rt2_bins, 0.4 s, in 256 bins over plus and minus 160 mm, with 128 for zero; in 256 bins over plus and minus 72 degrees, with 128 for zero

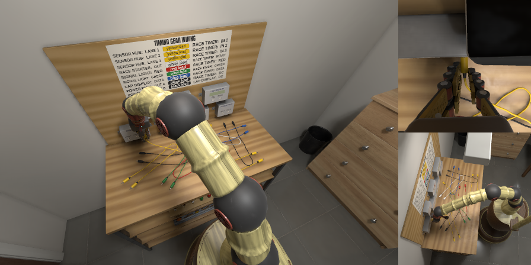R 717 231 74, 22 1 -98, 1 -100 -1, 13. Base. Head -22 48. Camera 48 165 776, 62 -25 -74, -37 -93 0

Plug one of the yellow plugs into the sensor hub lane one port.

0 128 128 127 127 128 128 255 128 128 128 128 128
